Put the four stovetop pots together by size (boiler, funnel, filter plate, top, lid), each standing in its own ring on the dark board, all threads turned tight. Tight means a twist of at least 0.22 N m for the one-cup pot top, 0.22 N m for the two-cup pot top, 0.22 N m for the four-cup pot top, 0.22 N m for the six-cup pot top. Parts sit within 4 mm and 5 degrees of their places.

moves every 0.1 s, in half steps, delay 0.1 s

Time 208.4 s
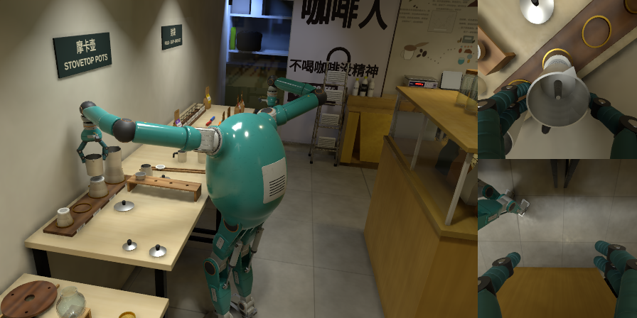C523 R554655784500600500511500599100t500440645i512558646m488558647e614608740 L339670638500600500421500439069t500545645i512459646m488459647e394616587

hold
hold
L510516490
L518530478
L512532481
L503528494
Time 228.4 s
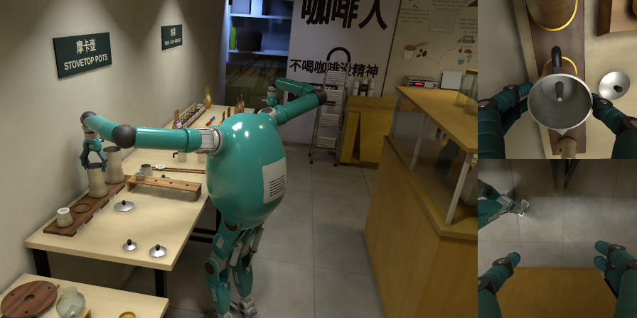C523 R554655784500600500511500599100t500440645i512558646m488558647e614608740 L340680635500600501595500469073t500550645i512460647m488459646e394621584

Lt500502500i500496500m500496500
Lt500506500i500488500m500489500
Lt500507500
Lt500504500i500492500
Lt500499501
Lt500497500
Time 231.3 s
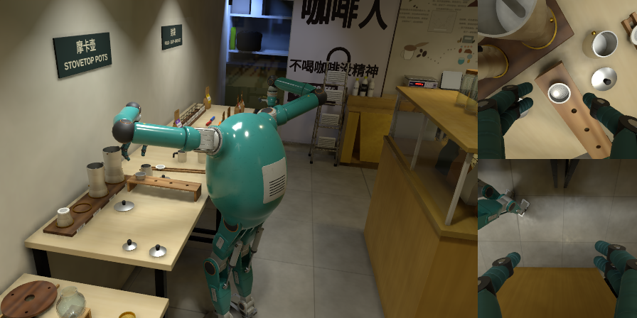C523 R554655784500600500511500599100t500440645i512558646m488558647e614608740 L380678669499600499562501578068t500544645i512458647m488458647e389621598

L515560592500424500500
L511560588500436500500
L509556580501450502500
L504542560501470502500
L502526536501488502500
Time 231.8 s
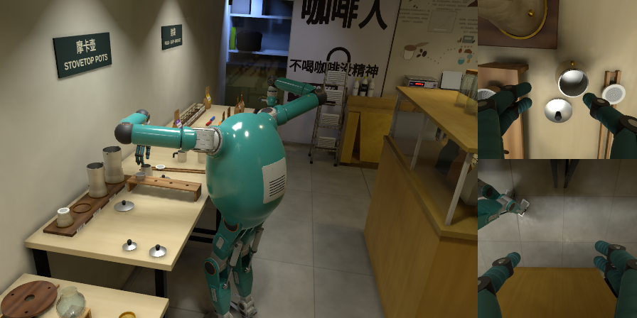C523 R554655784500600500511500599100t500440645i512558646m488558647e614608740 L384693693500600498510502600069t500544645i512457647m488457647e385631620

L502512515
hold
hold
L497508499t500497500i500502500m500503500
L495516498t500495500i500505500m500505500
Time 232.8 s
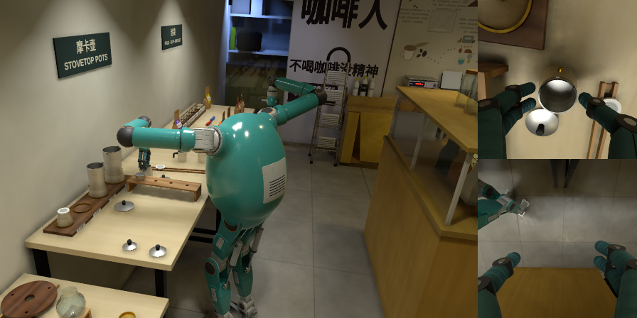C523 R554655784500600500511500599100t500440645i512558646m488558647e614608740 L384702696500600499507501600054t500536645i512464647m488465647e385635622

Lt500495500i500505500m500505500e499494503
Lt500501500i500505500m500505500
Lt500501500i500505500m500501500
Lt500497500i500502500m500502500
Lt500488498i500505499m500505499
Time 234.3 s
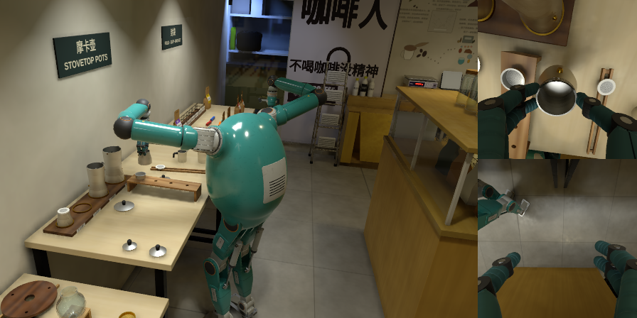C523 R554655784500600500511500599100t500440645i512558646m488558647e614608740 L387674679500600499505501600046t500532645i512469647m488468647e388620605

L520486392500492500500
L519494391499492498500
L514496391499492498500
L501498389499492498500
L489500391499492498500
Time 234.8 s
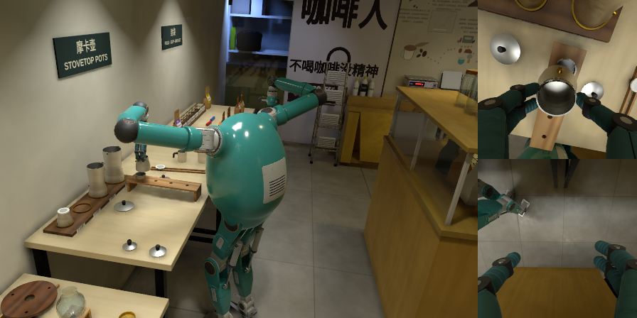C523 R554655784500600500511500599100t500440645i512558646m488558647e614608740 L390671649500600499497501600046t500532645i512469647m488468647e401613576

L473504396499492498500
L457510400500492500500
L440512410500492500500
L427514420498492501500
L417518430498492501500
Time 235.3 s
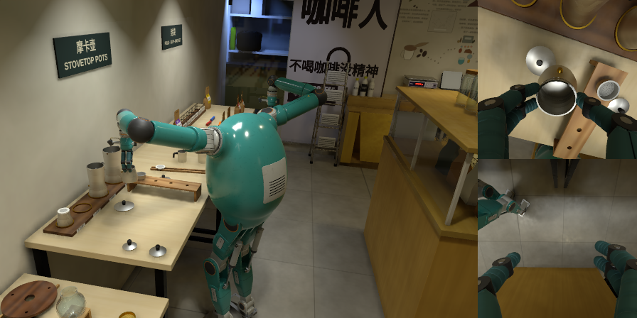C523 R555655784500600500511500599100t500440645i512558646m488558647e614608740 L378674623500600499490501599046t500532645i512469647m488468647e417606561

L408520439498492501500
L405522446498492501500
L403522451498492501500
L403524454500492500500
L404530456500494500500
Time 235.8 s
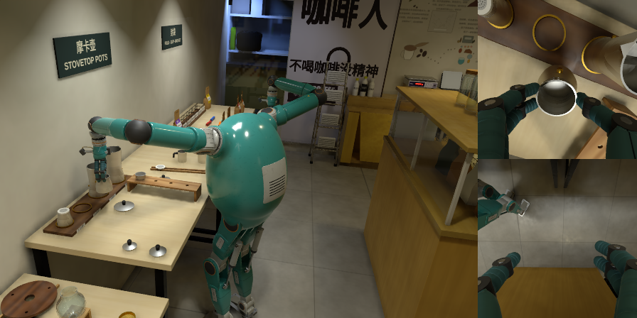C523 R554655784500600500511500599100t500440645i512558646m488558647e614608740 L352680608501600498482502598046t500532645i512469647m488468647e411610565

L415540459498496501500
L427546465
L456540479e476518523
L483528494499500503500
L497512502
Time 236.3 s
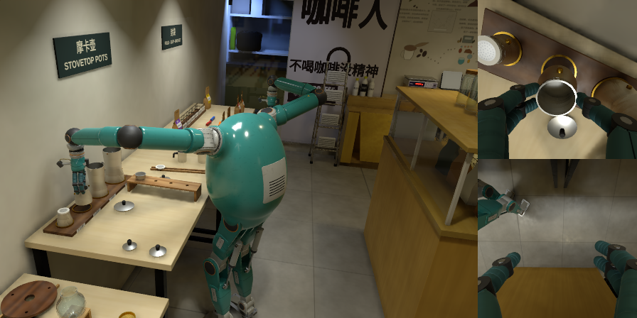C523 R554655784500600500511500599100t500440645i512558646m488558647e614608740 L337690601501600498480502598046t500531645i512469647m488468647e403617571

hold
hold
hold
L493512499
L486524499
L487530498
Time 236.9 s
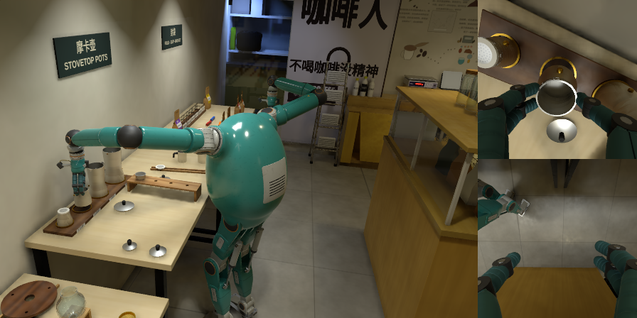C523 R554655784500600500511500599100t500440645i512558646m488558647e614608740 L336693601500600498480502598046t500531645i512469647m488468647e402618572

L495526498
L500520500
L500512500
L500506500
hold
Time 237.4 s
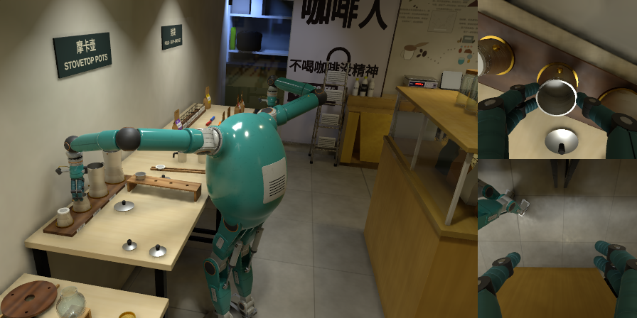C523 R554655784500600500511500599100t500440645i512558646m488558647e614608740 L334698600500600498480502598046t500531645i512469647m488468647e401620573

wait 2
Lt500492499i500507499m500507499
Lt500501500i500501500m500501500
L500500500500498500500t500501500i500498500m500498500
Lt500502500i500497500m500497500
L501492502t500503500i500496500m500496500
L500484500t500507500i500493500m500493500
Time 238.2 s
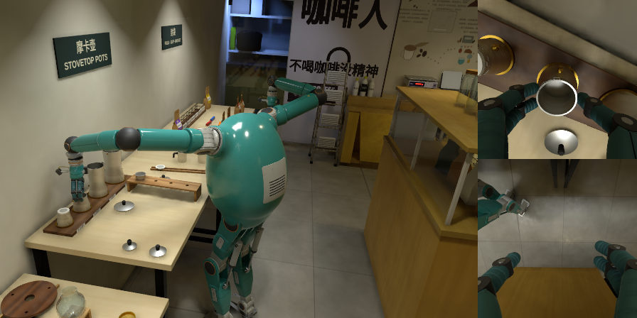C523 R554655784500600500511500599100t500440645i512558646m488558647e614608740 L335698600500600498480502598051t500535646i512466647m488465647e401620573

L500480500m500495500
L500482500
L500488500
hold
hold
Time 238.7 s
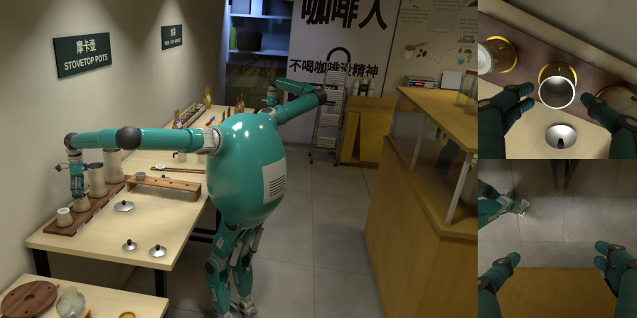C523 R554655784500600500511500599100t500440645i512558646m488558647e614608740 L335694600500600498480502598063t500541645i512461647m488461647e401619573

hold
L524494502t500506500i500494500m500494500
L553488504500502500500
L579482506t500505500
L596480508502504499500
L604480513502506499500
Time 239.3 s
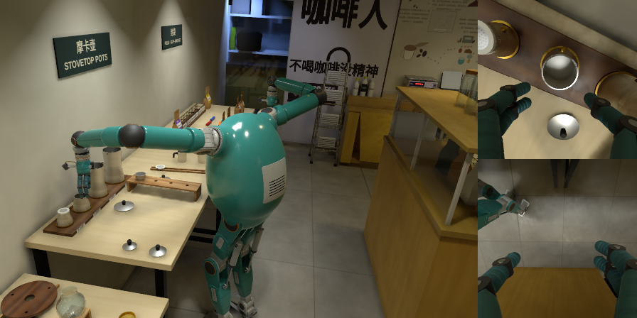C523 R554655784500600500511500599100t500440645i512558646m488558647e614608740 L347691602500600498481502598073t500546646i512455647m488456647e411611564

L603480520502506499500
L601480528501506497500
L598480534499506498500
L592482545499506498500
L585484557502506499500e514498492
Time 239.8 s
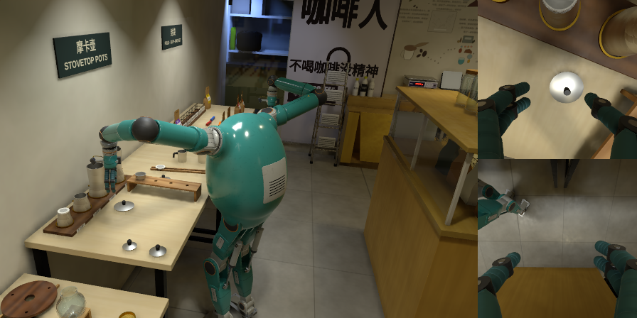C523 R554655784500600500511500599100t500440645i512558646m488558647e614608740 L374686608499600497486503599074t500546646i512455647m488455647e423603558

L569490573502506499500
L549494587502506499500
L527500597501506497500
L508506603499506498500
L496510606500506500500
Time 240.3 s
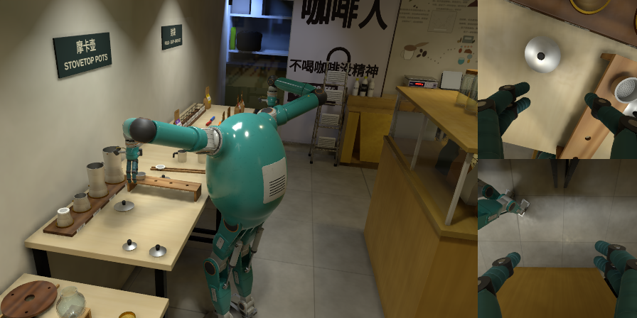C523 R554655784500600500511500599100t500440645i512558646m488558647e614608740 L388684631500600498492502600074t500546646i512455647m488455647e411610565

L492512603500506500500
L492516599500504500500
L493518589
L497520559501502502500
L498518529e485508527
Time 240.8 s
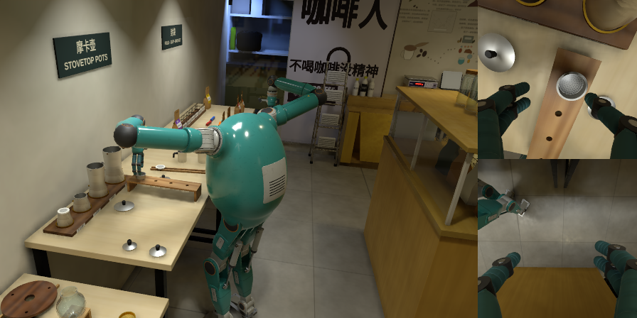C523 R554655784500600500511500599100t500440645i512558646m488558647e614608740 L386688657500600498495502600074t500546646i512455647m488455647e394621585

L498510508
L499502503502500499500
hold
hold
L499510498t500496500i500504500m500504500
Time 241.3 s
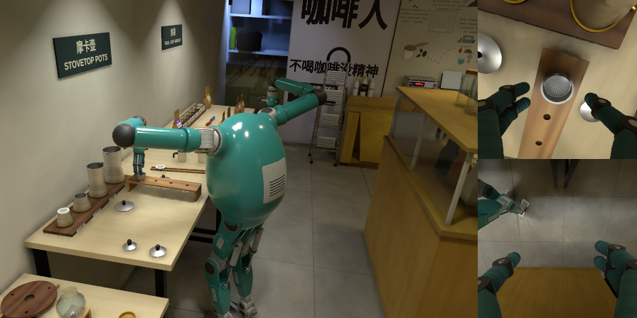C523 R554655784500600500511500599100t500440645i512558646m488558647e614608740 L386690659500600498496502600074t500546646i512455647m488455647e393621586

L499518498t500495500m500505500
L499526498t500495500i500505500
L500528500t500495500i500505500m500505500
L500526500t500495500i500505500m500505500
L500518500t500495500i500505500m500505500
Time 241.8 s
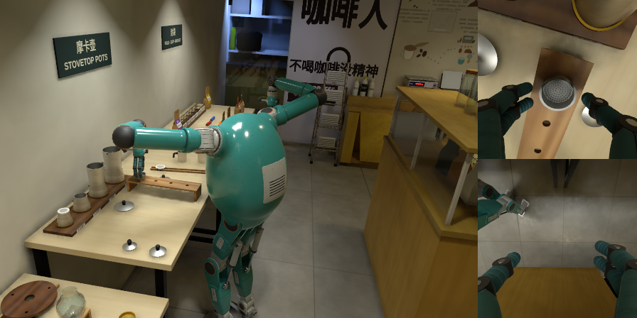C523 R554655784500600500511500599100t500440645i512558646m488558647e614608740 L386696659500600498496502600063t500540646i512460647m488460647e393624586

L500510500t500495500i500505500m500505500
Lt500495500i500505500m500505500
Lt500495500i500505500m500505500
Lt500495500i500505500m500505500
Lt500495500i500506500m500505500
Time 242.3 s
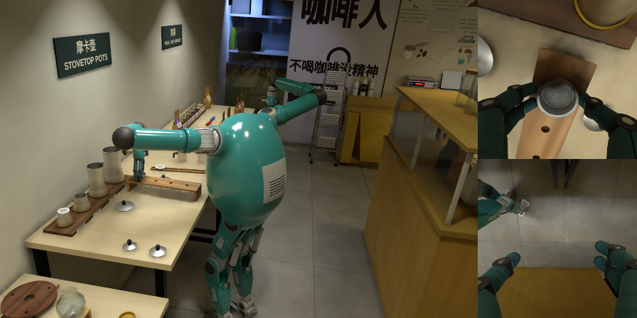C523 R554655784500600500511500599100t500440645i512558646m488558647e614608740 L386698659500600498496502600049t500533646i512467647m488467647e393624586

Lt500495500i500506500m500505500
Lt500495500i500506500m500506500
Lt500498499i500502499m500502499
Lt500494499i500504499m500504499
Lt500490497i500506498m500506498
L500496500i500507498
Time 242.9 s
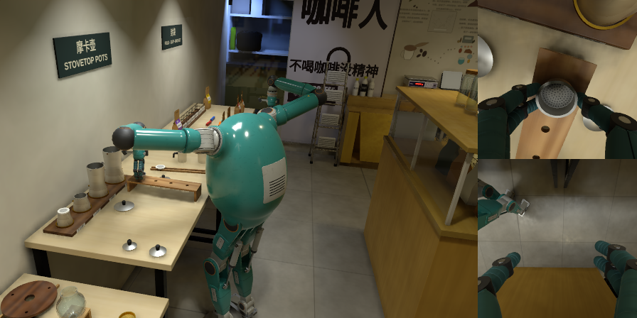C523 R554655784500600500511500599100t500440645i512558646m488558647e614608740 L386698659500600498496502600042t500530646i512471647m488471647e393624586

L500484500t500490497i500508498m500507498
L499468498t500491498
L499456494m500508499
L499452482
L494462453500498500500
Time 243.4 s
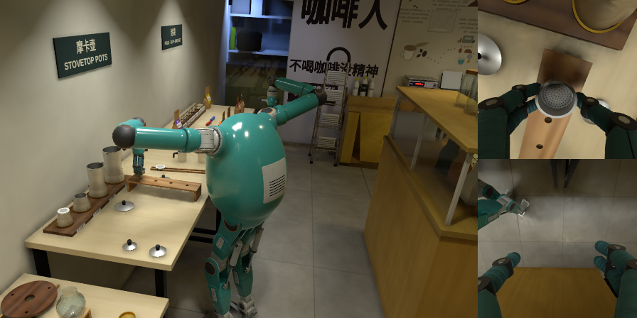C523 R554655784500600500511500599100t500440645i512558646m488558647e614608740 L386689657500600498496502600041t500529645i512471647m488471647e394621584

L488474417
L487484395499494498500
L486488391499492498500
L477490391500490500500
L466490395500492500500
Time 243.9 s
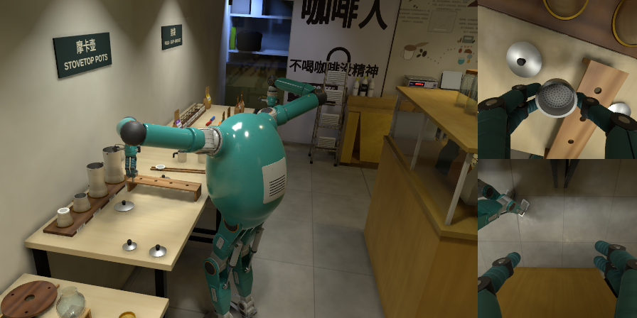C523 R554655784500600500511500599100t500440645i512558646m488558647e614608740 L381684631500600498490502600041t500529645i512471647m488471647e411609565

L449490402500492500500
L435490413498490501500
L417490427497490499500
L406492443499492498500
L397492457500492500500
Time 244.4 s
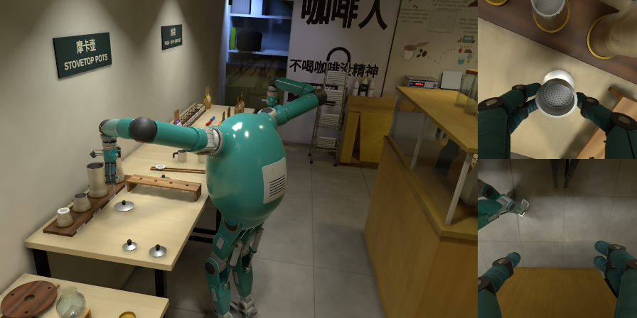C523 R554655784500600500511500599100t500440645i512558646m488558647e614608740 L362681609501600498482502598041t500529645i512471647m488471647e417606561

L393494466499492503500
L394498471499494503500
L404502472498494501500
L432508481
L464512493
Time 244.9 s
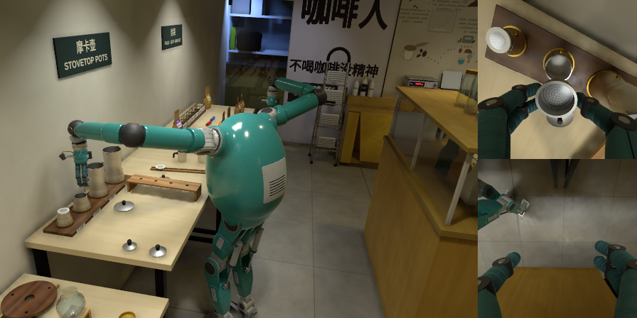C523 R554655784500600500511500599100t500440645i512558646m488558647e614608740 L338681601501600498476502597041t500529645i512471647m488471647e404615570

L487508498
L497504499
hold
hold
hold
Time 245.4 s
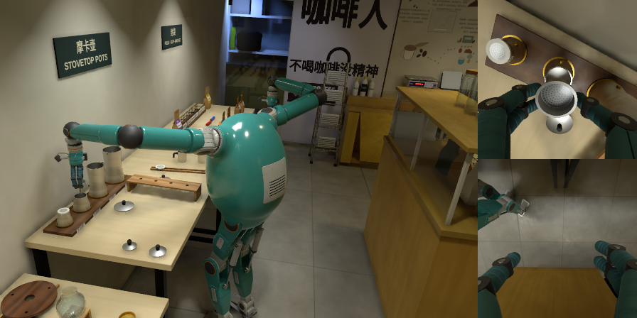C523 R554655784500600500511500599100t500440645i512558646m488558647e614608740 L336683600501600498477502597041t500529645i512471647m488471647e403617571

hold
L498516501498500504500
L496534500495500507500
L496546500494500510500
L497548502494500510500
L498538501495500507500
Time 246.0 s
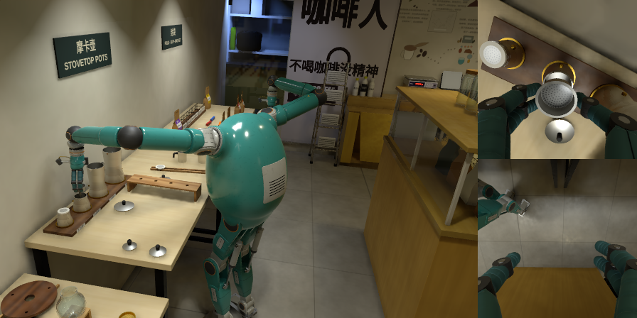C523 R554655784500600500511500599100t500440645i512558646m488558647e614608740 L335690600495600494476504597041t500529645i512471647m488471647e403618570

L500524500e499496503
L502510499502500499500
L503502501502500495500
L500502500501500490500
L498502501503500489500
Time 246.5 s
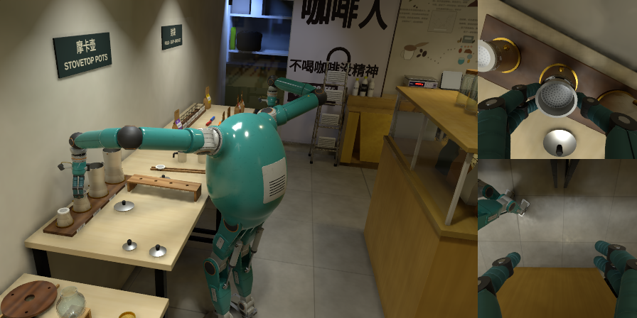C523 R554655784500600500511500599100t500440645i512558646m488558647e614608740 L335695600495600493476505597041t500529645i512471647m488471647e402618572

L496504500504500491500
L497506499502500492500
hold
L500502500
hold
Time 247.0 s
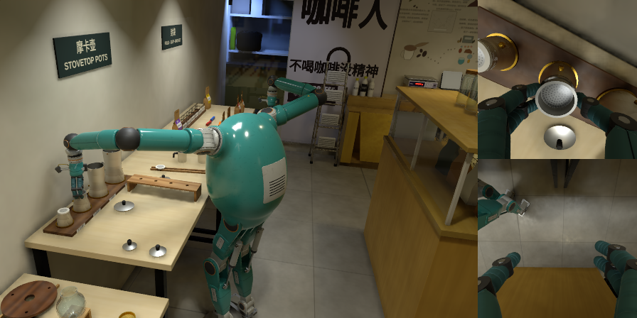C523 R554655784500600500511500599100t500440645i512558646m488558647e614608740 L335696601502600495477505597041t500529645i512471647m488471647e400620574

hold
L500502500t500495499i500504499m500504499
Lt500500501i500501500m500501500
L500504500t500502500i500498500m500498500
L500506500t500503500i500497500m500497500
L500506500t500503499i500496500m500496500
Lt500508500i500492500m500492500
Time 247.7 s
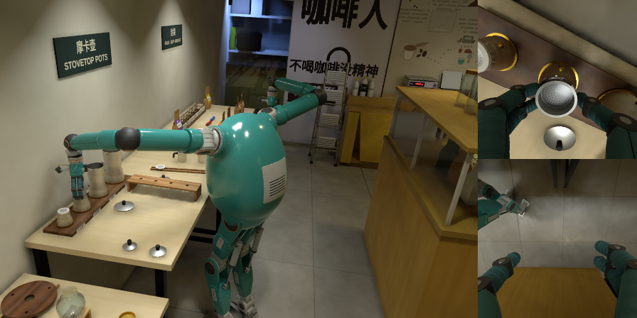C523 R554655784500600500511500599100t500440645i512558646m488558647e614608740 L335696601502600495477505597047t500533646i512468647m488468647e400620574

L500494500t500510500i500490500m500490500
L500484500t500507500i500492500m500492500
L500478500t500503500i500497500m500497500
L500482500
L500488500
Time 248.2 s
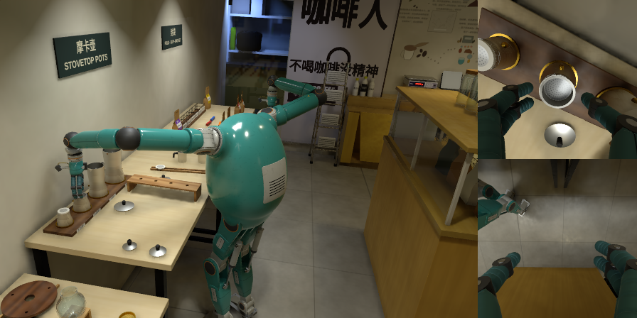C523 R554655784500600500511500599100t500440645i512558646m488558647e614608740 L335693601502600495477505597064t500541646i512460647m488460647e401619574

hold
hold
hold
L500472500t500503500i500497500m500497500
L502440503
L511414515
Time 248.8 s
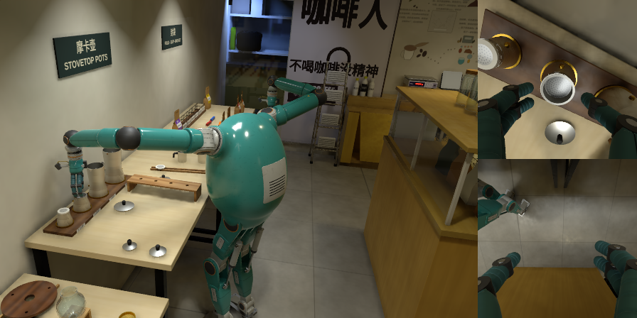C523 R554655784500600500511500599100t500440645i512558646m488558647e614608740 L335688601502600495477505597065t500542646i512459647m488459647e401618573

L523408528
L536414547500502500500
L549430562500504500500
L560456574500504500500
L565476583500506500500
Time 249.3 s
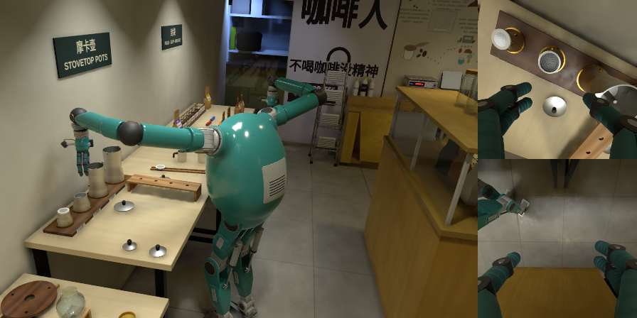C523 R554655784500600500511500599100t500440645i512558646m488558647e614608740 L344667612501600496478505598069t500544646i512458647m488457647e404612571

L567488586500508500500
L568494588502508499500
L568500588502508499500
L566504592502508499500
L561508592502508499500e471508542
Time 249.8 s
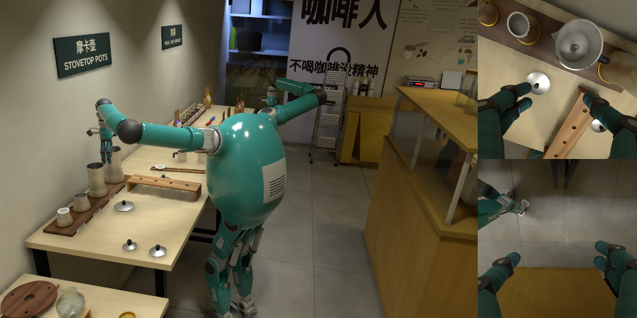C523 R554655784500600500511500599100t500440645i512558646m488558647e614608740 L362665636500600496485504599069t500544646i512458647m488457647e401613576

L558514594502508499500e469506550
L554520596502508499500
L551526595500508500500
L547528595500506500500
L544534594502506499500
